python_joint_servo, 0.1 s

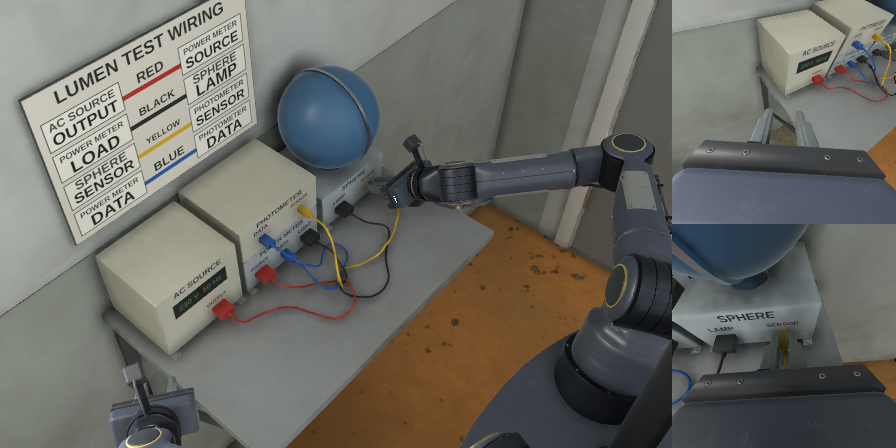R joints 57 79 73 104 33 -52 66, 639 -256 44, 83 0 -56, 0 -100 0, 12. L joints 72 31 49 96 22 35 88, 535 384 160, 67 -47 -57, -57 -82 0, 31. Torso joints 527. Base. Camera -39 630 1138, 45 -50 -74, -75 -67 0
right.servo_j([0.993, 1.378, 1.277, 1.812, 0.580, -0.916, 1.156])
right.gripper.move(0.012)
left.servo_j([1.261, 0.546, 0.847, 1.673, 0.390, 0.608, 1.530])
left.gripper.move(0.031)
torso.move(0.527)
base.move(0.000, 0.000, 0.000)

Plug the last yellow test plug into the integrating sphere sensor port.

right.servo_j([0.976, 1.388, 1.274, 1.774, 0.569, -0.895, 1.151])
right.gripper.move(0.000)
left.servo_j([1.256, 0.549, 0.844, 1.670, 0.387, 0.607, 1.532])
